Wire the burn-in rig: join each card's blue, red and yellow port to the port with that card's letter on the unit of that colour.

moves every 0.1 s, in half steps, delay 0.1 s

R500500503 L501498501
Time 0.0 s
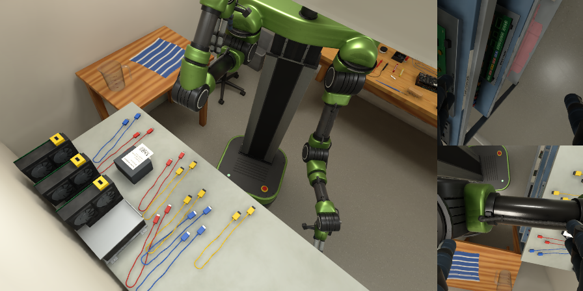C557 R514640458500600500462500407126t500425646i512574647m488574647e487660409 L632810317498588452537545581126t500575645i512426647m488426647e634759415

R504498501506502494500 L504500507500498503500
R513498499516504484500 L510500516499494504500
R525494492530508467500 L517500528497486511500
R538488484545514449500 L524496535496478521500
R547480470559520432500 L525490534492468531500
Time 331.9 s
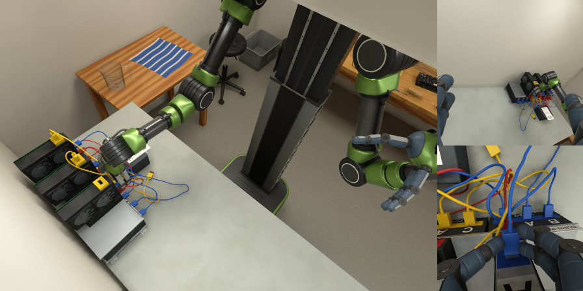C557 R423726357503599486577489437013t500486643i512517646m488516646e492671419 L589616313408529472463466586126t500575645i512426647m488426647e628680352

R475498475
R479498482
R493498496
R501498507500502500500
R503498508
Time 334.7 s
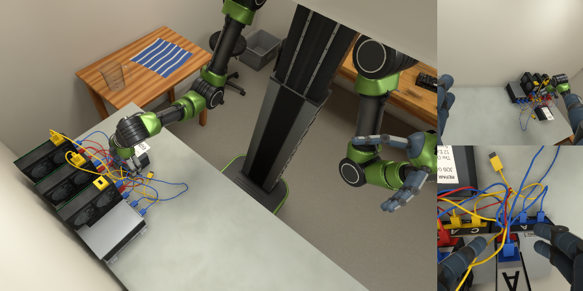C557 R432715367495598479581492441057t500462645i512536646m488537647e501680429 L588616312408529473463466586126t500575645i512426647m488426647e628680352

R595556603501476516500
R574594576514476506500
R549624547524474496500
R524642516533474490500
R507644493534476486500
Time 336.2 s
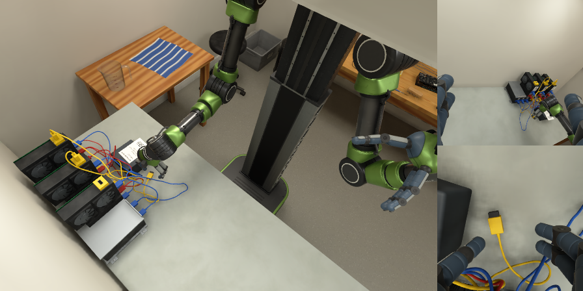C557 R447750380500600499594500466059t500461645i512538646m488538647e515687443 L588616312408529472463466586126t500575645i512426647m488426647e628680352

R489558503503492500500
R489564503500492500500
R492560503500494500500
R496552504
hold
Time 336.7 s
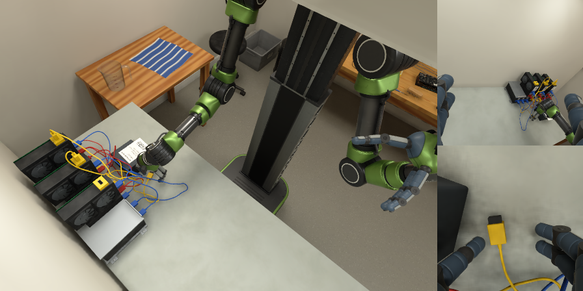C557 R445761380500600501595500470059t500461645i512538646m488538647e513686441 L588616312408529472463466586126t500575645i512426647m488426647e628680352

R500518503
hold
Rt500502500i500498500m500497500
Rt500507500i500495500m500495500
Rt500502500i500498500m500498500
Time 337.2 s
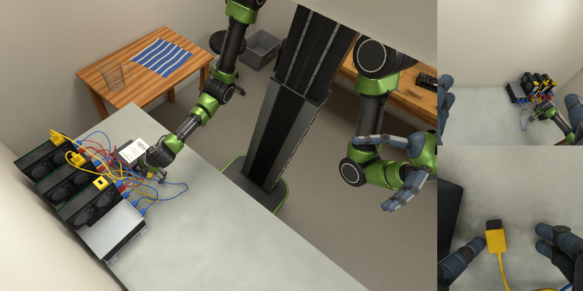C557 R445763380500600501595500470058t500462645i512537646m488537647e513686441 L588616312408529472463466586126t500575645i512426647m488426647e628680352

Rt500508499i500493500m500493499
Rt500501500i500498500m500498500
Rt500505500i500497500m500496500
Rt500501500i500497500
Rt500508498i500494499m500494499
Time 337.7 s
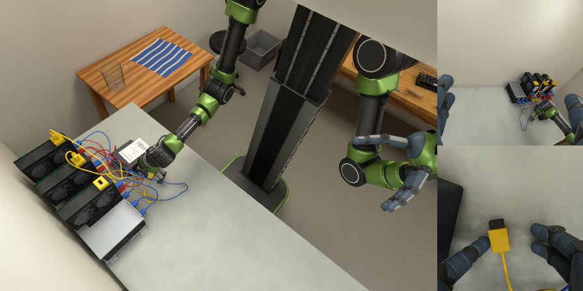C557 R445763380500600501595500470045t500469645i512532646m488531646e513686441 L588616312408529472463466586126t500575645i512426647m488426647e628680352

Rt500503500i500497500m500497500
Rt500505500i500496500m500496500
Rt500515496i500488497m500488497
Rt500503500i500498500m500498500
Rt500509498i500492499m500492499
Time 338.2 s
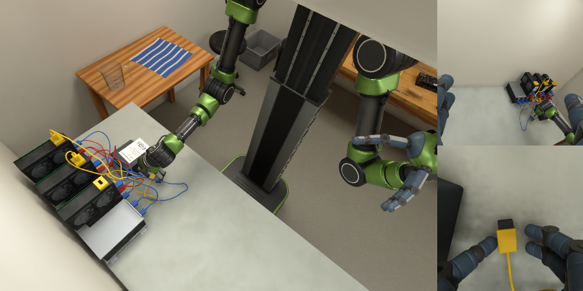C557 R445763380500600501595500470025t500480643i512522645m488522645e513686441 L588616312408529472463466586126t500575645i512426647m488426647e628680352

Rt500494503i500502502m500503502
Rt500498502i500499501m500499501
Rt500500501i500500501m500499501
Rt500510497i500493498m500492498
Rt500502500i500498500m500498500
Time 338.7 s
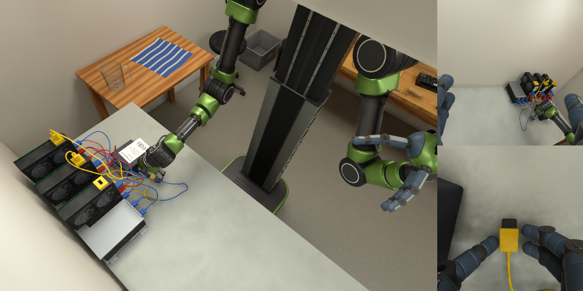C557 R445763380500600501595500470025t500479645i512521646m488521646e513686441 L588616312408529472463466586126t500575645i512426647m488426647e628680352

Rt500507498i500494499m500494499
Rt500514494i500487496m500489496
Rt500523489i500481493m500482493
Rt500528484i500476489m500477489
Rt500528484i500475489m500476489
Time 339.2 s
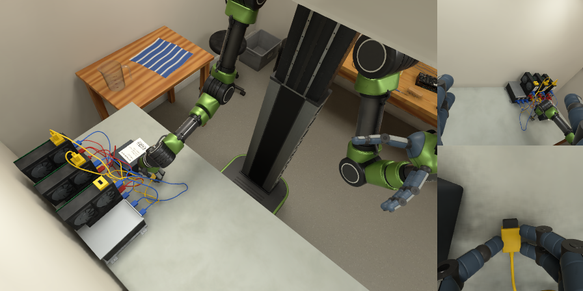C557 R445763380500600501595500470016t500485643i512518646m488517645e513686441 L588616312408529472463466586126t500575645i512426647m488426647e628680352

Rt500528484i500473488m500474488
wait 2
R511498511500504500500
R523498520500508500500
R537498531499512501500
R545498540499516501500
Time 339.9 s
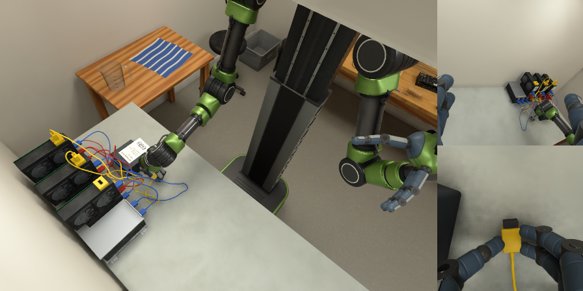C557 R447763382500600501595500468015t500485643i512518646m488517645e514686442 L588616312408529472463466586126t500575645i512426647m488426647e628680352

R551498545499518501500
R552498547500518500500
R551498542499518499500
R545500537499516499500t500521490i500479492m500480492
R531500528t500508497i500493498m500493498
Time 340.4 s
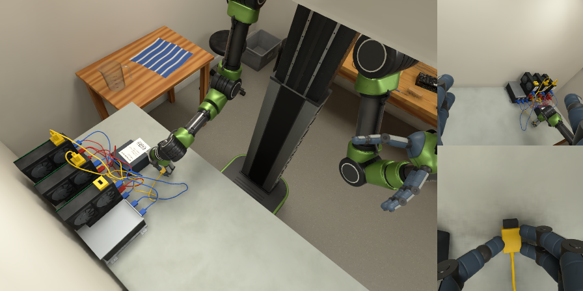C557 R456763389500600500591500458015t500485643i512518646m488517645e521688450 L588616312408529472463466586126t500575645i512426647m488426647e628680352

R518502518500508500500t500499500i500501500m500501500
R508500508t500498500i500502500m500502500
Rt500498500i500502500m500502500
hold
R500498503
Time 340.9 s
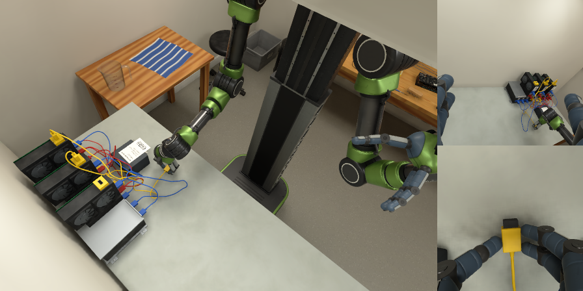C557 R459763392499600500589500454022t500482643i512521646m488520646e523689453 L588616312408529472463466586126t500575645i512426647m488426647e628680352

R500488503
R500478503
R500466503
R500460503t500498501i500501500m500501500
R500466503t500496501m500502500
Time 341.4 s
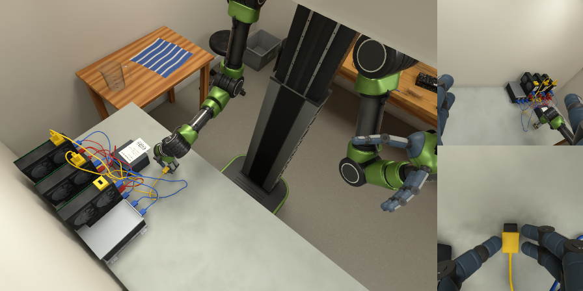C557 R459760392499600500589500454022t500482643i512521646m488520646e524689454 L588616312408529472463466586126t500575645i512426647m488426647e628680352

Rt500495502
Ri500501500
Rm500501500
hold
Rt500499500
hold
R501498504493510499500
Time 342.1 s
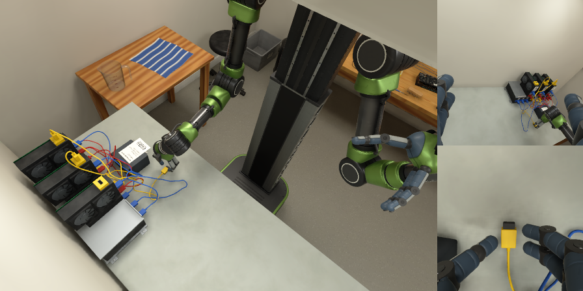C557 R459757392500600500589500454029t500476645i512523646m488522646e524689454 L588616312408529472463466586126t500575645i512426647m488426647e628680352

R503496506482526499500
R506494511466552497500
R508492517451576496500
R513490521442596493500
R517486525436608490500
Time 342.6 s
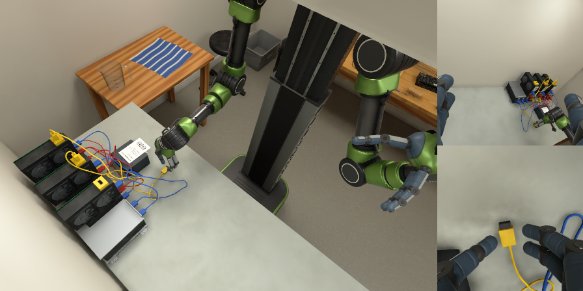C557 R460756393499598482573489433029t500476645i512523646m488522646e526689458 L588616312408529473463466586126t500575645i512426647m488426647e628680352

R518484527439616487500
R520484525442622484500
R518484524446624480500
R517488520453626476500
R513490516460628472500
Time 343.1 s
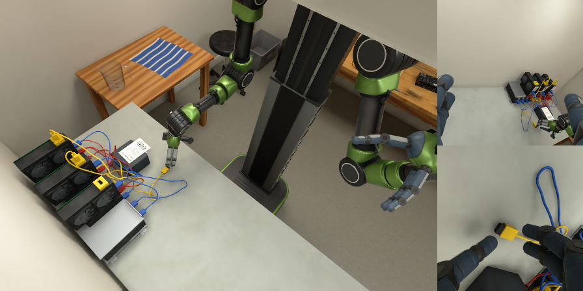C557 R463753396480586453507453412029t500476645i512523646m488522646e535689467 L588616312408529472463466586126t500575645i512426647m488426647e628680352

R507494510465628467500
R504498504473628462500
R497502497480628458500
R492506489489628452500
R486512483496626448500
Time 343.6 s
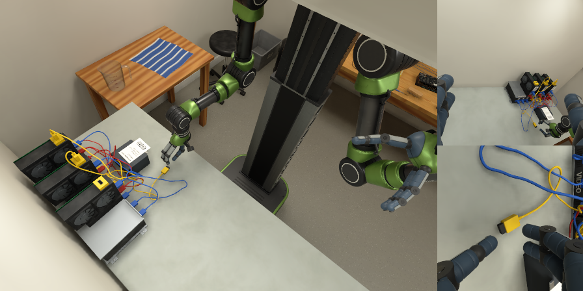C557 R464752397461584461433445449029t500476645i512523646m488522646e537689469 L588616312408529472463466586126t500575645i512426647m488426647e628680351

R482514479506624441500
R479516479514620435500
R479514479523612432500
R479512482528600432500
R484506487527580442500
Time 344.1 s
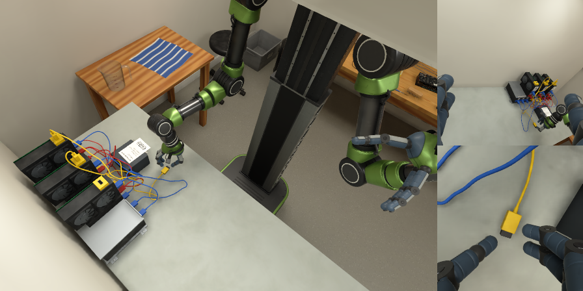C557 R461756393479597493403480516029t500476645i512523646m488522646e523689457 L588616312408529472463466586126t500575645i512426647m488426647e628680351

R489502492523558455500
R494500497514536472500
R497498500507518484500
hold
hold
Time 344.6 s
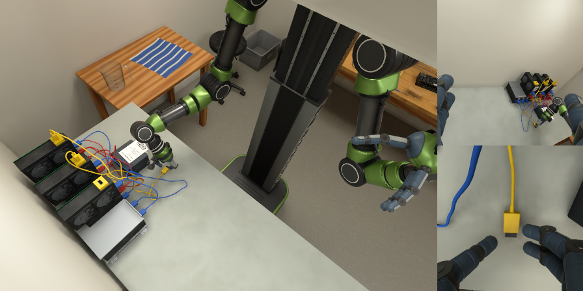C557 R459757392504600508411500546029t500476645i512523646m488522646e510686447 L588616312408529472463466586126t500575645i512426647m488426647e628680352

hold
R500500503
R499502501500502500500
R493510496499510501500
R487520490499520501500
R484530487499522501500
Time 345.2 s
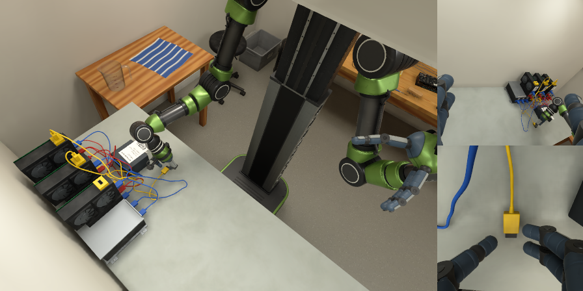C557 R459757391504600508412500548029t500476645i512523646m488522646e509686446 L588616312408529472463466586126t500575645i512426647m488426647e628680352

R489534489499520501500
R493534493
R497528497
R499520501
hold
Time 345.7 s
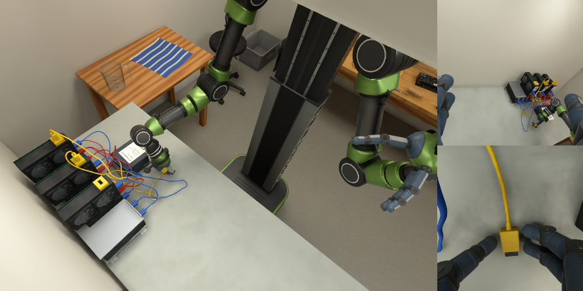C557 R457763389504600507418500557029t500476645i512522646m488522646e507685445 L588616312408529472463466586126t500575645i512426647m488426647e628680352

hold
Rt500503501i500498501m500497501
Rt500504501i500497501m500496501
Rt500504500
Rt500506500i500495500m500494500
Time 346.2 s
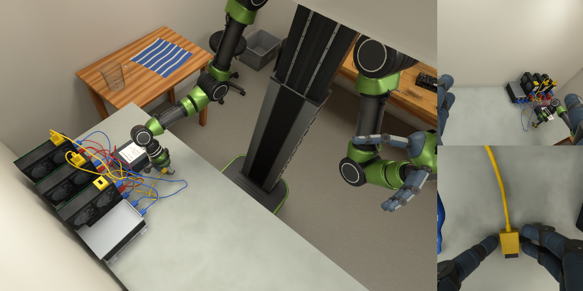C557 R457763389504600507418500557026t500478646i512521646m488520647e507685445 L589616312408529472463466586126t500575645i512426647m488426647e628680352

Rt500506500i500495500m500495500
Rt500505500
Rt500500499i500496500m500499499
Rt500508497i500495498m500493497
Rt500520491i500486495m500483493
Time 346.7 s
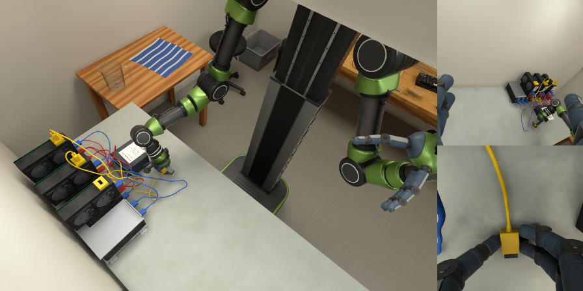C557 R456763389504600507418499557019t500481645i512518646m488517647e507685445 L588616312408529472463466586126t500575645i512426647m488426647e628680352

Rt500530484i500478491m500475489
R503504503t500533480i500474488m500472486
R503496503m500471486
R503488503t500531482
R503476503
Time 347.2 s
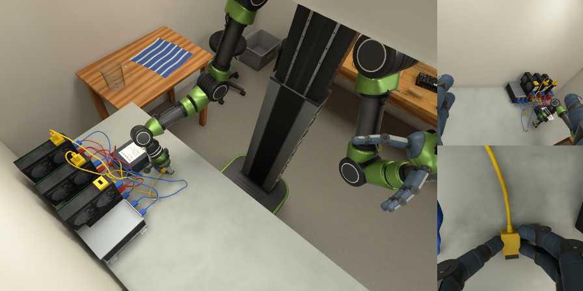C557 R457764389504600507418499557015t500485644i512517646m488516646e507685445 L588616312408529472463466586126t500575645i512426647m488426647e628680352

R501464501
R501458501
R501458501
R500468503
hold
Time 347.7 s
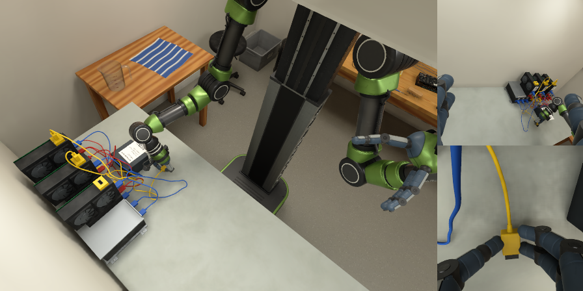C557 R457757389504600507418500557015t500484644i512517646m488516647e508686446 L588616312408529472463466586126t500575645i512426647m488426647e628680352

R500492503
hold
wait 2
R503488503490500507500
R507472501476502516500
R516442501455504531500
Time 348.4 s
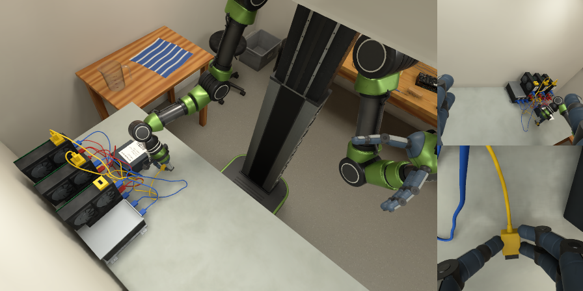C557 R457756389504600506418500557015t500484644i512517646m488516647e509686447 L588616312408529472463466586126t500575645i512426647m488426647e628680352

R521414499435504545500
R525384492419504558500t500530483i500473487m500470485
R523362480411504564500
R513346462411504566500
R500344443414504566500
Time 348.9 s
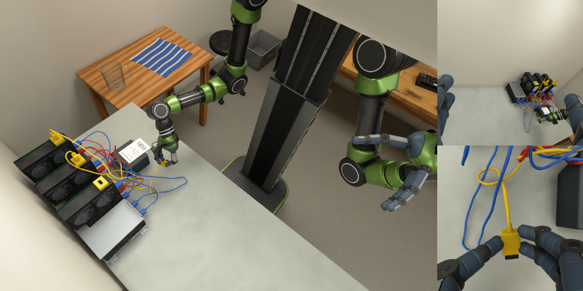C557 R459740387477592468419500558015t500484644i512517646m488516646e530689462 L588616313408529472463466586126t500575645i512426647m488426647e628680352

R479350425418504565500
R460364409424504562500
R439380400431508558500
R422398391438512554500
R410414390445516549500
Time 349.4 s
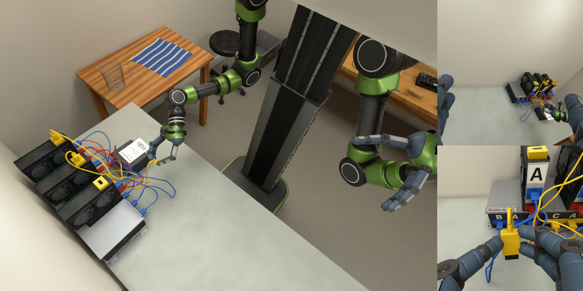C557 R454710369444543430421498561015t500484644i512517646m488516646e540688469 L588616312408529473463466586126t500575645i512426647m488426647e628680351

R405428391453518544500
R419446411465518535500
R438462432476514524500
R463478460486510514500
hold
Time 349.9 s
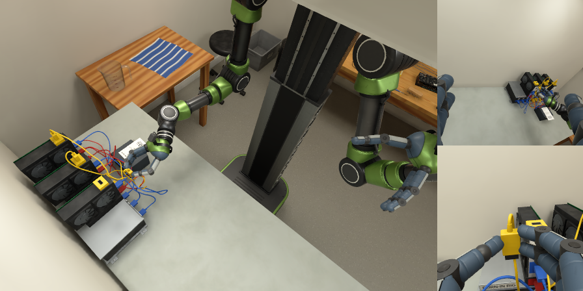C557 R439698352430511429428496570015t500484644i512517646m488516646e530689462 L588616312409530472463466586126t500575645i512426647m488426647e628680351

R494494494
hold
hold
hold
hold
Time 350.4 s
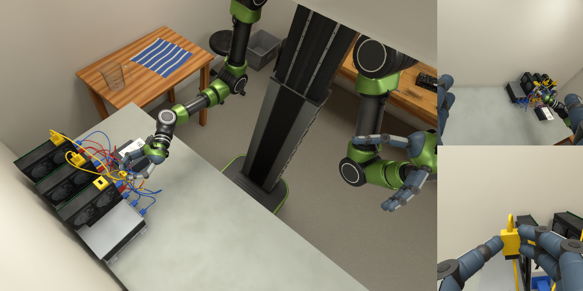C557 R437697350429506430430496571015t500484644i512517646m488516646e527689460 L588616312408529472463466586126t500575645i512426647m488426647e628680352

hold
hold
Rt500530484m500470484
hold
R497498500
R492496494
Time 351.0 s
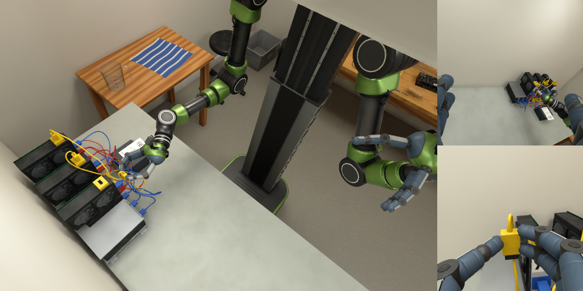C557 R437697350429507430430496571015t500484644i512517646m488516646e527689460 L588616312408529472463466586126t500575645i512426647m488426647e628680352

R480494486
R465492473
R452490463499500501500
R442488459
R439488467
